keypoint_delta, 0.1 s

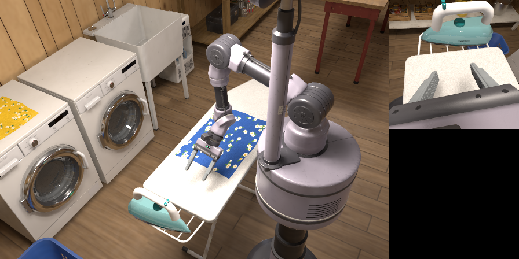R -92 1161 967, -50 74 -45, -81 -23 53, 75. Camera 2137, -6 68 73, 100 8 0

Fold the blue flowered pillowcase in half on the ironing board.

R521504507491501503505512524
